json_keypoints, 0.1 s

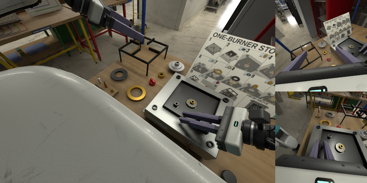R 368 2 909, 0 78 -63, 100 1 1, 19. L 456 337 1114, 73 -39 -56, -47 -88 0, 128. Base. Camera 127 46 1301, 46 37 -81, 63 -78 0
{"right": {"points": [367.5, -91.0, 984.6, 348.0, 2.2, 908.9, 387.4, 2.5, 909.5]}, "left": {"points": [368.5, 383.6, 1181.3, 421.5, 271.2, 1114.8, 491.1, 401.8, 1114.1]}, "base": [0.0, 0.0, 0.000]}

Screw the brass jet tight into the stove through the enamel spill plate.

{"right": {"points": [367.9, -101.0, 1006.6, 348.4, -7.8, 930.9, 387.8, -7.5, 931.5]}, "left": {"points": [363.6, 380.6, 1172.6, 430.6, 290.8, 1103.5, 471.8, 390.5, 1098.3]}}
